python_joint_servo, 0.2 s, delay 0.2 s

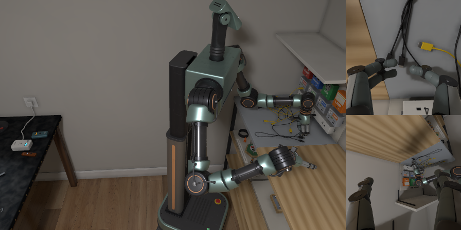R joints 11 41 122 86 -80 -127, 477 -177 286, 30 76 -58, -93 36 0, 126, tips 0 -75 146, 12 74 147, -12 74 147. L joints 19 14 88 11 -101 -70, 535 333 40, 10 4 -99, -36 93 0, 23, tips 0 20 129, 12 -19 131, -12 -19 130. Torso joints 799. Base. Camera 324 -1097 1096, -32 73 -60, 91 40 0
right.servo_j([0.187, 0.708, 2.122, 1.493, -1.400, -2.215])
right.gripper.move(0.126)
right.move_thumb(0.000, -0.075, 0.146)
right.move_index(0.012, 0.074, 0.147)
right.move_middle(-0.012, 0.074, 0.147)
left.servo_j([0.328, 0.240, 1.529, 0.199, -1.755, -1.217])
left.gripper.move(0.023)
left.move_thumb(0.000, 0.020, 0.129)
left.move_index(0.012, -0.019, 0.131)
left.move_middle(-0.012, -0.019, 0.130)
torso.move(0.799)
base.move(0.000, 0.000, 0.000)

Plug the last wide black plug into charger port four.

left.servo_j([0.328, 0.232, 1.504, 0.193, -1.731, -1.256])
left.gripper.move(0.022)
left.move_thumb(0.000, 0.021, 0.129)
